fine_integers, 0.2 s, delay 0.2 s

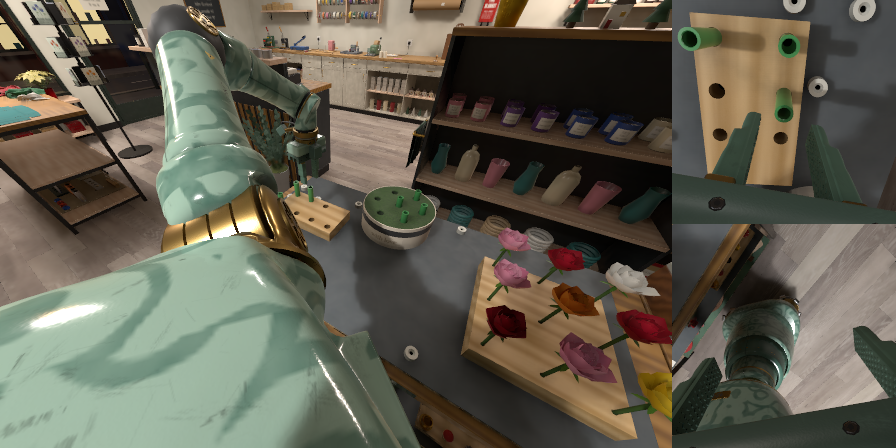R 354 -210 302, 0 0 -100, 0 -100 0, 110. L 240 697 138, 0 1 -100, 88 48 0, 39. Base. Head 70 43. Camera 102 78 511, 25 69 -68, 94 -34 0
35376,-21044,30212,-31405,44,31,11000,23951,69670,13832,-16019,-26931,-99,3892,0,0,0,12189,7420

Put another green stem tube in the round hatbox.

35397,-21044,30206,-31407,41,23,11000,23919,69710,11837,-16003,-26911,-110,3892,0,1,2,12173,7421
